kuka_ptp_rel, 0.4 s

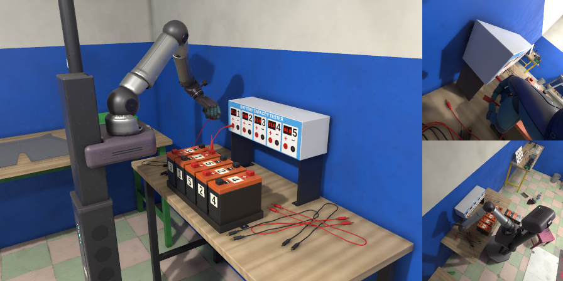R joints -12 47 32 91 112 -77 -37, 549 168 1065, 12 -5 -99, 37 -93 9, 0, tips 17 36 106, 19 56 109, 7 45 63, -10 43 56, -22 42 51. Torso joints 829. Base. Camera -305 -1214 1502, 49 81 -32, 85 -52 -2

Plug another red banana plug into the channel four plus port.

PTP_REL {A1 13.19, A2 -8.47, A3 -0.53, A4 8.30, A5 3.60, A6 6.67, A7 -3.74}
